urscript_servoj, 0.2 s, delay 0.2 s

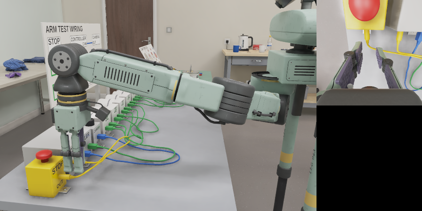R joints -67 105 82 65 -100 -102 0, 744 347 83, 2 0 -100, 2 -100 0, 30. Torso joints 576. Base. Camera 456 906 398, 15 -95 -28, -99 -15 0
servoj([-1.1773, 1.8268, 1.4323, 1.1267, -1.7455, -1.7854, -0.0057])
rq_move(192)
set_torso([0.576])
set_base([0.000, 0.000, 0.0000])

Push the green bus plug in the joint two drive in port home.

servoj([-1.2021, 1.8742, 1.3813, 1.3735, -1.8376, -1.7937, -0.2502])
